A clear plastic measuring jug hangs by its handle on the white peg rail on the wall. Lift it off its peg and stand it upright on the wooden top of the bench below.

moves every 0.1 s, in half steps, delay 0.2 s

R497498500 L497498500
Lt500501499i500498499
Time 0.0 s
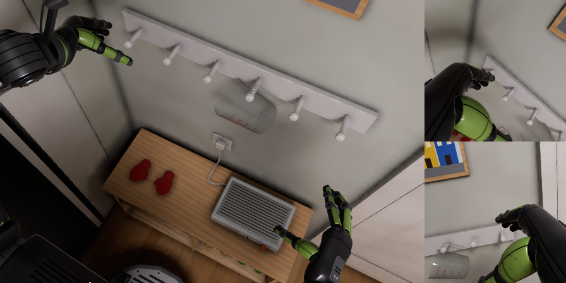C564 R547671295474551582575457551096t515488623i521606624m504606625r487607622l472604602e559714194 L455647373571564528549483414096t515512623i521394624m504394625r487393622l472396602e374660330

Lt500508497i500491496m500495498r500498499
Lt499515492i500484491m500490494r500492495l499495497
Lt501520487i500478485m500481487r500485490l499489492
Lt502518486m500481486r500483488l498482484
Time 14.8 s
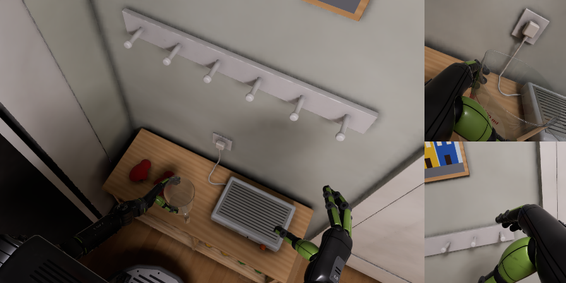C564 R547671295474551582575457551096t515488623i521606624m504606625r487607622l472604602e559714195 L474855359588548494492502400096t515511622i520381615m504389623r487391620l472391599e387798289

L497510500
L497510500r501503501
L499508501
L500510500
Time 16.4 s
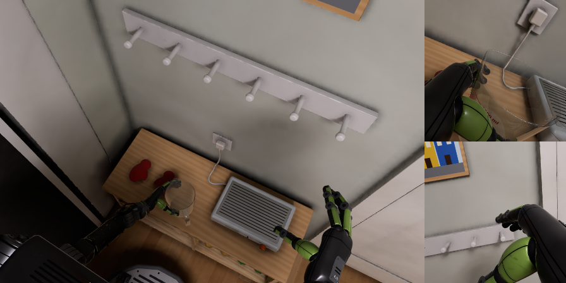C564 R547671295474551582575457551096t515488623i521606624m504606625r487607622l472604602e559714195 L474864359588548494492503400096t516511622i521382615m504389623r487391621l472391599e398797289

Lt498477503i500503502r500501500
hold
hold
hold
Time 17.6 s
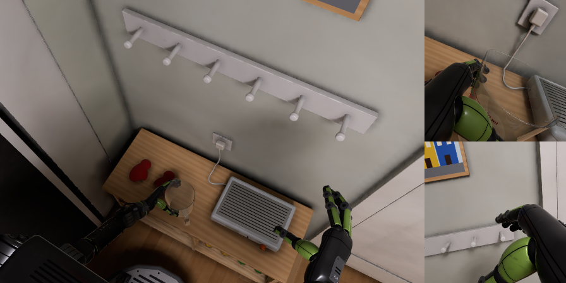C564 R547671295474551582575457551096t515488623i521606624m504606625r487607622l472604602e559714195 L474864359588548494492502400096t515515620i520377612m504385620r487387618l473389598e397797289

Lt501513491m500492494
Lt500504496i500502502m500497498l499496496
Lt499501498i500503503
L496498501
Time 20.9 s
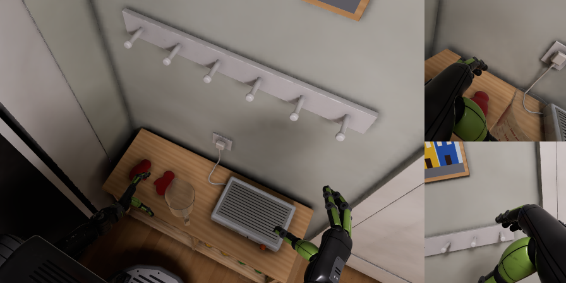C564 R547671294474551582575457551096t515488623i521606624m504606625r487607622l472604602e559714195 L451844358587548515516502401096t515533609i521373610m504373611r488373608l470378587e366795276

done
